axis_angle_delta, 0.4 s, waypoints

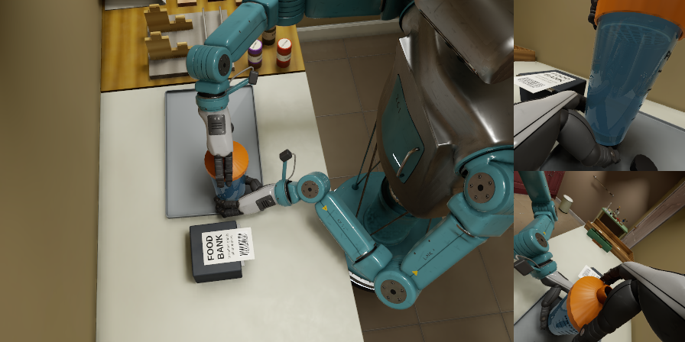R 559 31 203, 0 0 -100, 10 100 0, 96, tips 15 -12 123, 21 104 124, 4 106 125. L 556 33 30, 53 -63 -57, -77 -63 -3, 66, tips 16 -7 124, 21 -87 125, 5 -89 125. Base. Camera 563 512 1119, -7 -43 -90, -99 15 0

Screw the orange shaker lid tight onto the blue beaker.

right position: 0.0 0.1 0.0; rotation: 0.00 -0.01 1.00 27.0; gripper: 7.8; thumb: 0.0 0.5 0.1; index: 0.0 -0.5 0.1; middle: 0.0 -0.9 0.0
left position: 0.0 0.0 -0.2; rotation: -0.71 0.69 -0.14 0.4; gripper: 5.2; thumb: 0.2 -4.4 -1.0; index: -0.1 3.0 -0.5; middle: 0.0 1.5 -0.2
base: 0.0 -0.1 0.0
